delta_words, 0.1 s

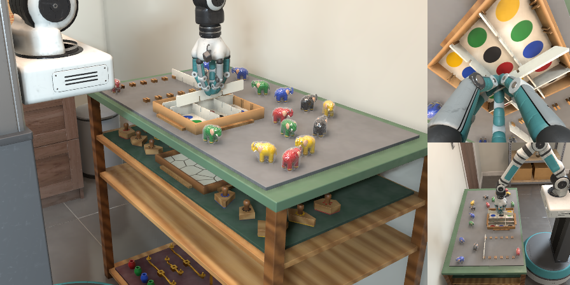R -8 431 1445, 2 100 3, -52 -1 85, 10, tips 0 -9 146, 9 -2 150, 8 13 146, -8 12 146, -11 -3 147. Base. Camera 522, 0 38 92, 100 0 0

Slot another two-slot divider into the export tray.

R right 6 down 6 near 10 ccw 4 close 10t500503498i493504496m499495498r502496498l506503497 B500500500
